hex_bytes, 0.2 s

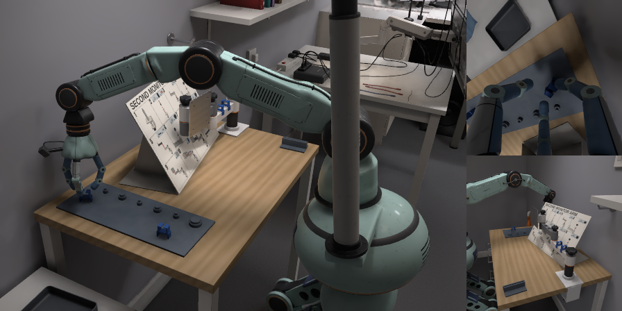R -378 688 1050, 1 98 -18, -7 18 98, 42, tips 0 -29 146, 25 15 147, -25 14 146. Base. Camera 1529, 2 48 88, 100 -5 0

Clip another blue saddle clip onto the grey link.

7F28198767E48027E3B4A800800800800800800800800800800800800
